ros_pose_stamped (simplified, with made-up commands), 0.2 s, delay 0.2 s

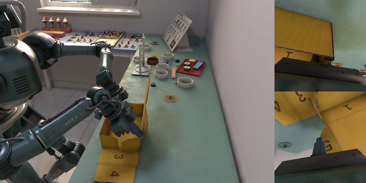R 614 -140 888, 57 22 -80, -8 97 21, 0. L 516 117 783, 51 5 -86, -10 100 0, 9. Base. Camera 721 -722 1415, -16 84 -51, 98 19 0
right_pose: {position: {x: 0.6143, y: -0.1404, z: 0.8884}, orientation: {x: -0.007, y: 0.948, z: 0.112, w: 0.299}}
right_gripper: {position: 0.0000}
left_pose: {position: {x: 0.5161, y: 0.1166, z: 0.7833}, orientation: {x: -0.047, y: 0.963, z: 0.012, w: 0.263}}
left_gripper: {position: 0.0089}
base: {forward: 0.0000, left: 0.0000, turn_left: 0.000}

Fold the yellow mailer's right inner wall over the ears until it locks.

right_pose: {position: {x: 0.6241, y: -0.1376, z: 0.8863}, orientation: {x: -0.006, y: 0.948, z: 0.112, w: 0.299}}
right_gripper: {position: 0.0006}
left_pose: {position: {x: 0.5164, y: 0.1171, z: 0.7701}, orientation: {x: -0.044, y: 0.960, z: 0.012, w: 0.275}}
left_gripper: {position: 0.0062}
